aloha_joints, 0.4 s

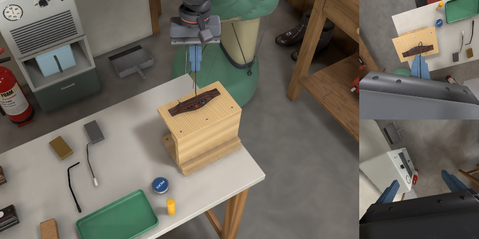R joints 118 21 -82 79 -67 111 -116, 767 2 1139, 0 0 -100, 0 100 0, 110. L joints 17 130 -11 81 118 -98 -127, 479 853 1180, 6 16 -99, 94 -34 0, 0. Torso joints 362. Camera 726 1457 1867, -18 -55 -81, -93 36 -3
[0.305, 2.268, -0.201, 1.409, 2.066, -1.711, -2.209, 0.00, 2.056, 0.364, -1.436, 1.372, -1.165, 1.940, -2.026, 1.00, 0.362]

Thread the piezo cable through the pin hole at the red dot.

[0.311, 2.262, -0.206, 1.419, 2.061, -1.706, -2.203, 0.00, 2.056, 0.364, -1.436, 1.372, -1.165, 1.940, -2.026, 1.00, 0.362]
